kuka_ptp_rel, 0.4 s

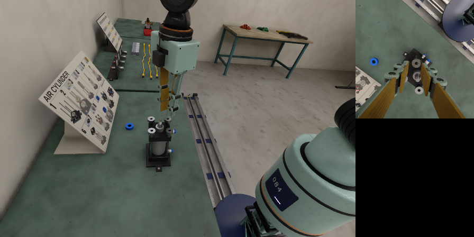R joints 22 22 123 0 34 127, 583 -223 1070, 0 -1 -100, -52 85 -1, 33. Torso joints 157. Camera 660 254 1433, -19 -74 -64, -98 14 12

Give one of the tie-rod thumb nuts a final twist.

PTP_REL {A1 -0.54, A2 0.82, A3 -2.05, A4 0.10, A5 1.35, A6 -33.36}
GRIP(35.8)
